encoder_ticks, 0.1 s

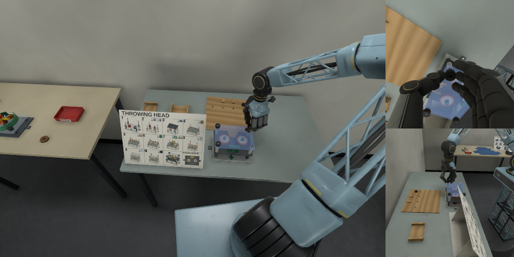R joints 64 46 59 119 -54 51 -166, 580 -181 979, -4 -1 -100, -97 -24 5, 22, tips 0 -22 175, 30 17 177, 0 23 178, -30 17 177. Torso joints 569. Base. Camera 15 194 1714, 61 -8 -79, -12 -99 0
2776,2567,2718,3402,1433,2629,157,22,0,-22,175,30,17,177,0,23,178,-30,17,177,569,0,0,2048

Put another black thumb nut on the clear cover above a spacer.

2780,2566,2718,3407,1430,2620,158,7,0,-16,174,30,16,176,0,13,175,-30,16,176,569,0,0,2048
